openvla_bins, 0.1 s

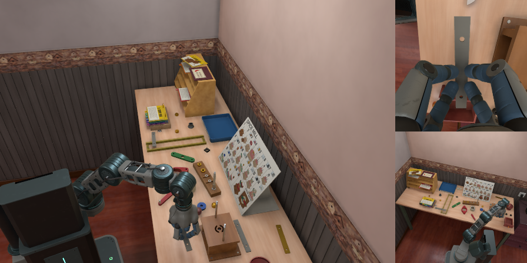R -52 387 1227, -1 79 61, 89 28 -35, 20, tips 0 -18 158, 21 0 158, 0 20 158, -19 0 158. Base. Camera 1184, 1 -79 -61

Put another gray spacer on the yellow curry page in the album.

128 128 128 128 128 128 8 128 128 128 128 128 128 128 128 128 128 128 128 141 128 126
